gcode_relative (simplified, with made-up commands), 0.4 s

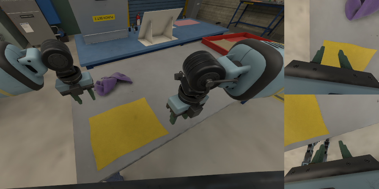R 382 -152 142, -2 -2 -100, 33 -94 1, 46. L 500 227 137, 4 1 -100, 36 -93 0, 45. Base. Head -3 48. Camera 200 -4 487, 67 -3 -74, -5 -100 0

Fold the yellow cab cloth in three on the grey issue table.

T1 G91 G1 X-20.8 Y66.6 Z-18.8 A-0.2 B1.1 C1.2 S46.1
T2 G91 G1 X4.5 Y-20.7 Z-20.9 A1.1 B-1.3 C1.0 S45.5
